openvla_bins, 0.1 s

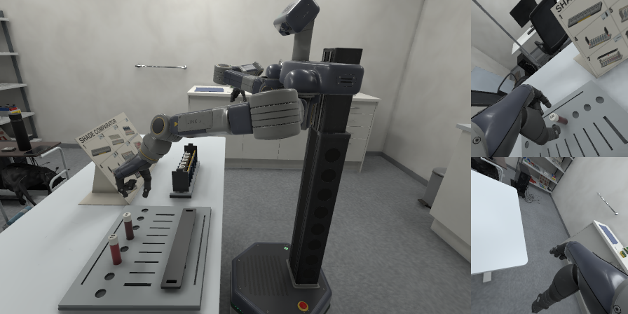R 20 -360 1612, -4 92 38, -78 -27 57, 96, tips 15 -12 123, 21 106 124, 4 106 125, -13 107 122, -28 104 102. L -297 107 732, -4 92 38, 100 3 4, 26, tips 15 -18 124, 15 -75 125, 6 -43 74, -10 -40 66, -21 -39 59. Base. Camera 550, 4 -92 -38

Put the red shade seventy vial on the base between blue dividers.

128 128 128 128 128 128 255 128 128 128 128 128 128 128 128 128 128 128 128 128 128 128 125 136 112 128 128 128 69 128 128 128 128 128 128 128 128 128 128 128 128 128 128 128 128 128 128
